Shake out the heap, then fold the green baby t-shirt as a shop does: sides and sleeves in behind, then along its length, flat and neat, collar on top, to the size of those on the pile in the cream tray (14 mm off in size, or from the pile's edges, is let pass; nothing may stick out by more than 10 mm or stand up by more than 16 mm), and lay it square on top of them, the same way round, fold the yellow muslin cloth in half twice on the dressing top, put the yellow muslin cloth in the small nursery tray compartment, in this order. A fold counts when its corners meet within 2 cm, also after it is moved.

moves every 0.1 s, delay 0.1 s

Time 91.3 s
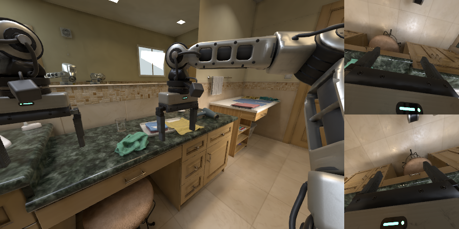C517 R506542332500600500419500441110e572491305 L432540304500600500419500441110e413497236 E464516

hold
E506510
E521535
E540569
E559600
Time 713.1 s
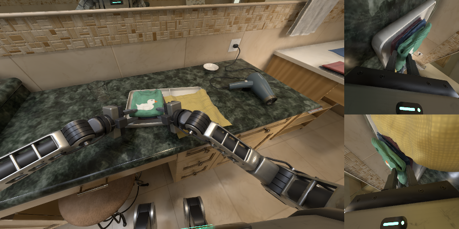C548 R485596337437546562514586450022e577594265 L461595336547546575502414551022e385568243 E494548

R500501499e497503495 L500502499
hold
hold
hold
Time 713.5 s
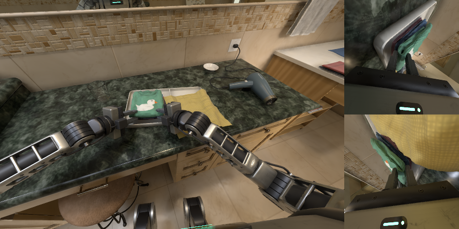C548 R485596337437546563514586451022e576595264 L461596335547546575502414551022e385569242 E494548

R500501500500500500497 L500501500500500500497
R500501499500500500504 L500501499500500500504
R501502499e497504494 L500501499
R501502498500500500495e495505492 L500501498500500500495
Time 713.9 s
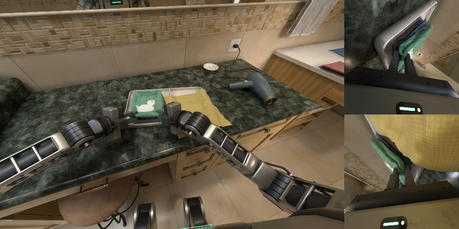C548 R485596337437546563514586451016e575595263 L461596335548546575502414551016e385569242 E494548

Re496504494 L500502498
R500501499
hold
L500501500
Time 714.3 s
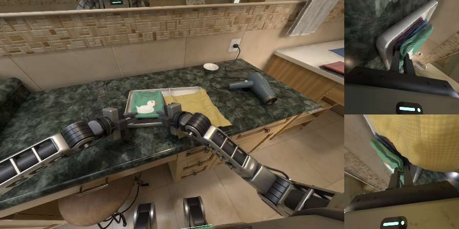C548 R485597336437546563514586451012e574596261 L461596335548546575502414551011e385569242 E494548

R500500500500500500497 L500501500500500500497
R500500500500500500497
Re498501496
R501501500500500500497 L500500499500500500497e502503497
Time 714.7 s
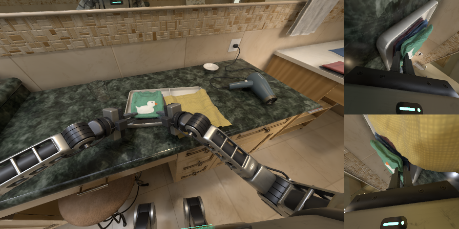C548 R485597336437546563514586451009e574596261 L461597335548546575502414551009e385569241 E494548

R500501499500500500497 L500500499500500500497
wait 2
R500500500
hold
R500499500
hold
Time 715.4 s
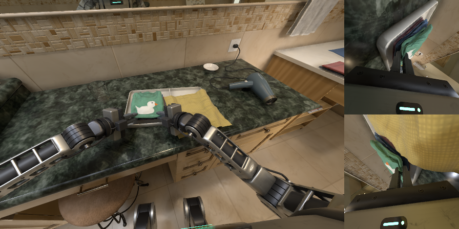C548 R485597336437546563514586451008e574597260 L461597334548546575502414551007e385570241 E494548

hold
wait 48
R500500501499500500500 L500499501499500500504
R500499501499500500508 L500498501499500500509
R500498501499500500500 L499498501
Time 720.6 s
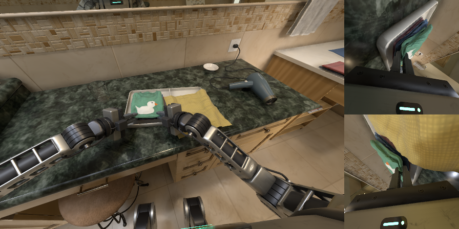C548 R485597336437546562514586450008e574596261 L461597335548546575502415552016e385570241 E494548

R500497501499500500508 L500498501499500500507
R500496502498500500500 L500497502498499500500
R499497503497501499507 L500497503497499500506
R499497503497501499500 L500496503497500500500
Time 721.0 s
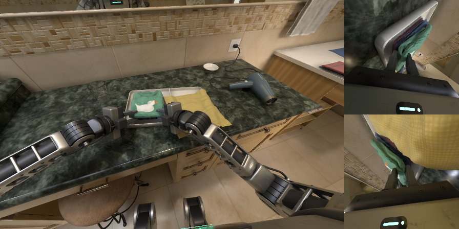C548 R485596337437548561514584448030e573596263 L461596335547548574501416554029e385569243 E494548

R499497502497501499504 L500497502496500500505
R500497502497501499500 L500497502496499500500
R500498502497500499500 L500498502
R500499501498500500500
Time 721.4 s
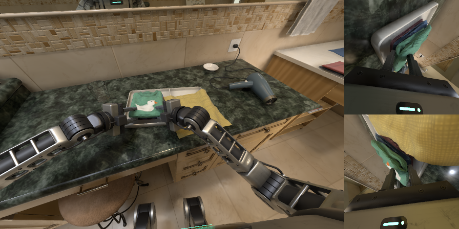C548 R485594338439552560514582444034e571595265 L461594336547552572501419558034e385568245 E494548

L500500501499500500500
hold
L500500500
R500500500500500500509 L500500500501500500509
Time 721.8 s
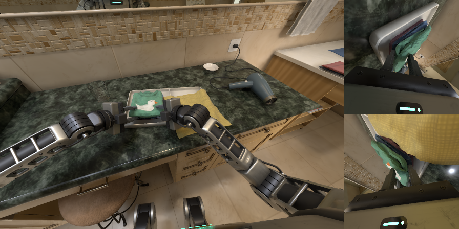C548 R485594338439552559514581443034e571595265 L461594336546553571501419559034e385568245 E494548

R500498501501500500500 L500498501
R499496502502500500516 L500496501502500500508
R499495503503500500500 L500495502503500501500
R499496502 L500496502
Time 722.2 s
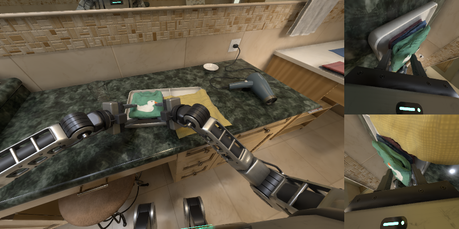C548 R485593339439551560514582444050e570595265 L461593337546551572501418557050e386569245 E494548

R500498502498500500500 L500498503498499500500
R500500502495501499500 L500500502495499499500
R500502501493501499500 L500502501493499500500
R500502500494501499494 L500502500493499500494
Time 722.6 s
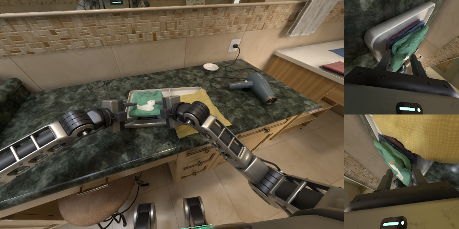C548 R485593339440554559514580441050e569595268 L461593338546554571500420560050e386568247 E494548

R500502500496501499500
R500502500499500499495 L500502499499500500495
R500502499500500500500 L500502499
R501502498501500500495 L500503498501500500495e498498499
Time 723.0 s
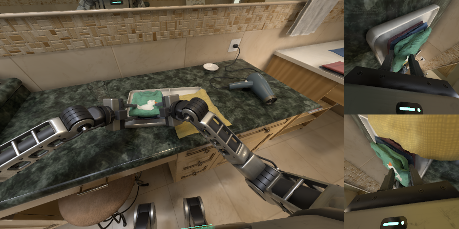C548 R485593339441557557515577438039e568594268 L461593337545557569500423564039e386568248 E494548

R501502498 L500503498
R500503498501500500493 L500502498501500500493
R500503498502500501500 L500502498502500500500
R501502497503500501496 L500502497503500500496
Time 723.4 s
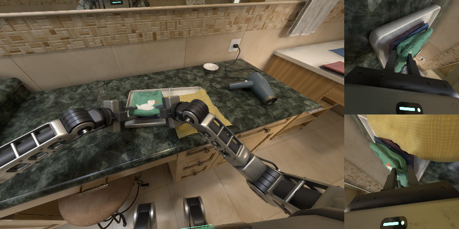C548 R485594339440556557514578439027e569595266 L461594337545556569500422563027e386567247 E494548

R501502497504499500500 L500502497504501500500
R500502498504499500496 L500502498504501500496
R500502498504499501500 L500502498504501500500
R501502498504499501495 L500502498504501500495
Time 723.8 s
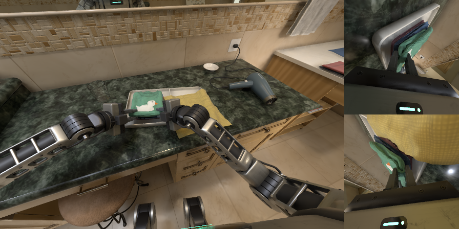C548 R485595338439553560514581443020e571596264 L461595336546552572501419558019e385569244 E494548

R501502498504499501500 L500502498504501500500
R500501498503499501496 L500502498504501500496
R500502498503500501500 L500502498
R501502499503500501497 L500501499503500500497
